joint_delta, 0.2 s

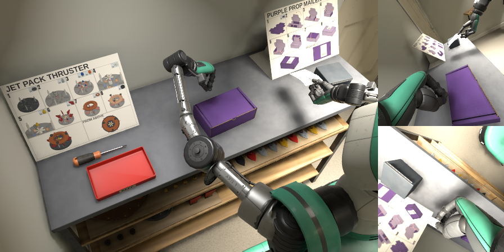R joints 59 73 -55 133 40 -70 -118, 536 -260 150, 100 -2 -9, -9 0 -100, 0, tips 15 40 124, 24 50 125, 5 51 125, -10 42 56, -22 42 51. L joints 90 25 -55 42 101 -85 -54, 652 150 172, -5 -15 -99, -32 94 -13, 0, tips 14 -40 124, 24 -48 125, 7 -50 125, -10 -41 61, -22 -41 55. Torso joints 240. Base. Camera -104 555 1035, 56 -24 -79, -39 -92 1

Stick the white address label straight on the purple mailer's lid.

R523380479482464408511500t502516493i497491496m500492496r500500500l501499500 Lt500495498i500498500m500501500r500500500l501500500 B500500500
